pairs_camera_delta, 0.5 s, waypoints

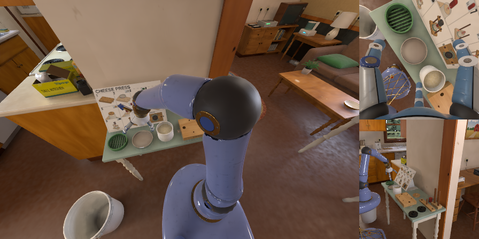R -224 22 652, -37 37 85, 69 -51 52, 142, tips 0 -82 147, 71 41 147, -71 41 147. Base. Camera 716, 0 -64 -77

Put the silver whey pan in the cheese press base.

position x=+13 y=+13 z=+9 rotation rx=-0.8 ry=+5.2 rz=-4.3 thumb thumb_x=+0 thumb_y=+0 thumb_z=+0 index index_x=+0 index_y=+0 index_z=+0 middle middle_x=+0 middle_y=+0 middle_z=+0
